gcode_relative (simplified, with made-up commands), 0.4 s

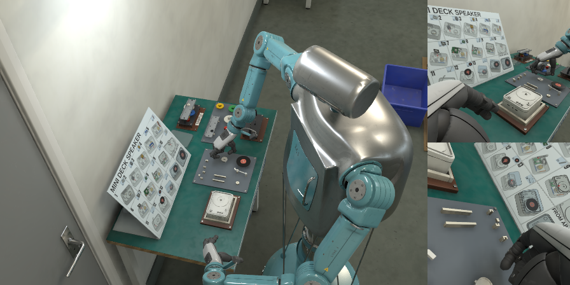R 283 -397 828, -1 0 -100, 99 12 -1, 21, tips 17 22 106, 17 72 107, 6 43 74. L 398 85 938, -64 -37 -67, -50 86 0, 96, tips 15 12 123, 21 -106 124, 4 -106 125. Base. Camera 556 856 2367, -12 -65 -75, -97 25 -6

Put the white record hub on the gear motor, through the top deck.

T1 G91 G1 X0.0 Y-0.3 Z-15.1 A0.0 B-0.5 C0.0 S21.6
